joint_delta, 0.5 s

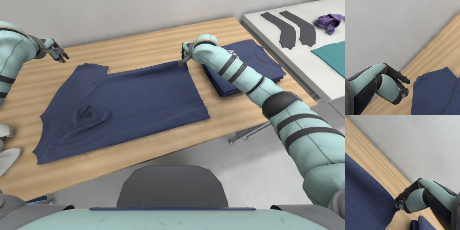R joints 65 31 -45 83 44 -69 63, 672 -55 869, 26 9 -96, 93 25 27, 0, tips 13 33 104, 18 42 106, 2 39 106. L joints 35 65 -7 100 63 -87 69, 592 441 932, 19 6 -98, -92 -34 -20, 4, tips 10 -31 100, 23 -49 107, 2 -47 107. Torso joints 193. Base. Head 0 53. Camera 162 2 1291, 44 0 -90, 0 -100 0

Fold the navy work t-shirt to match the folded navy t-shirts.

R500500500501500500500500t504530484i496478488m502490494 L581449449362493520436540t501521503i497481500m502481500 B500500500
